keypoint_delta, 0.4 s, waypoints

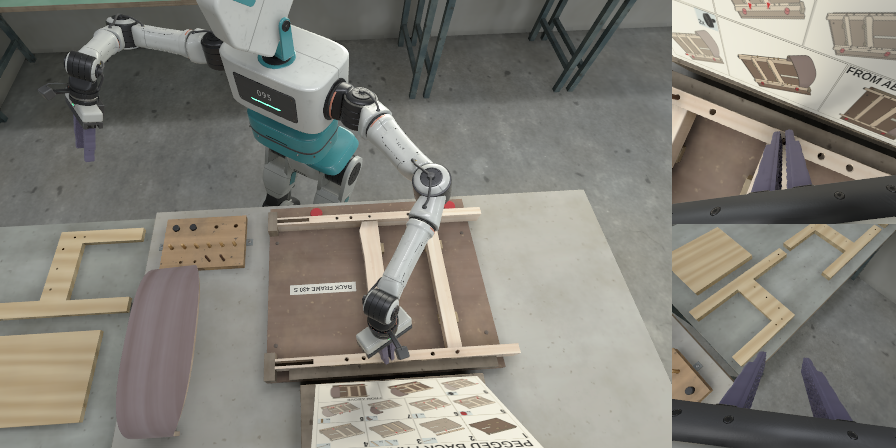R -734 855 709, -39 86 -32, -63 0 77, 54. L 132 1026 163, 15 96 -24, -84 -1 -55, 6. Base. Camera 1911, 0 88 48, 100 0 0

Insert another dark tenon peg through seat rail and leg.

R501499499501501500501501499 L501500500485500491511500509 B500500500
